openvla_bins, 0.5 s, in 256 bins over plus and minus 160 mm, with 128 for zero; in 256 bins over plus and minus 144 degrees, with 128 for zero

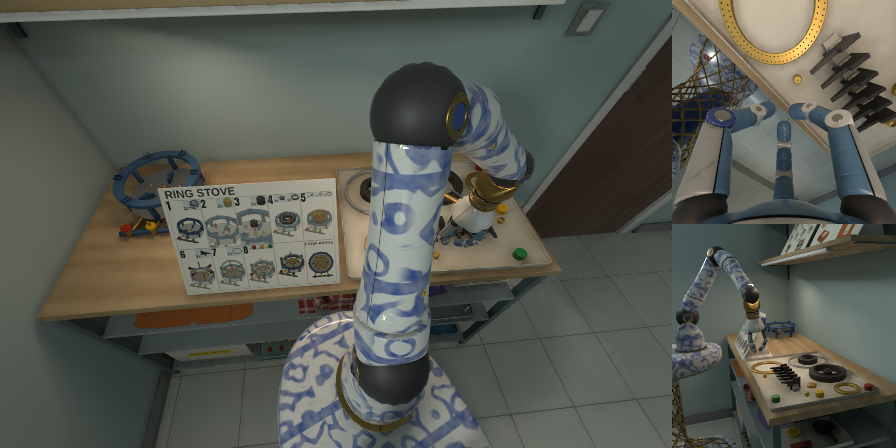R 296 37 728, -8 56 82, 92 -28 28, 17, tips 0 -20 145, 13 7 144, -13 8 144. Base. Camera 1545, 0 -61 -79

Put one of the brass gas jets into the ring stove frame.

132 139 164 126 146 155 46 128 128 128 128 128 128 128 128 128 128 128 128
